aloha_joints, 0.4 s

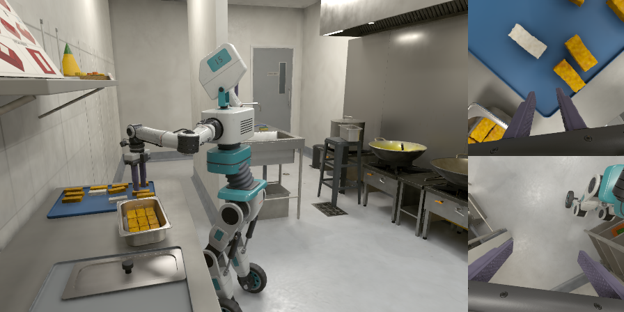R joints 153 -17 89 90 28 105 97, 233 -452 423, 0 0 -100, 0 100 0, 128. L joints 90 111 -85 122 -87 95 16, 257 501 83, 0 0 -100, 8 -100 0, 41. Torso joints 352. Base. Camera -719 1567 555, 41 -88 -23, -91 -42 -1
[1.573, 1.931, -1.481, 2.121, -1.525, 1.651, 0.272, 0.32, 2.670, -0.294, 1.561, 1.569, 0.488, 1.838, 1.699, 1.00, 0.352, 0.000, 0.000, 0.000]

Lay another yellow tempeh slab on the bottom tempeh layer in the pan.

[1.543, 1.740, -1.461, 2.144, -1.524, 1.633, 0.801, 0.32, 2.669, -0.294, 1.561, 1.569, 0.488, 1.838, 1.700, 1.00, 0.352, 0.000, 0.000, 0.000]
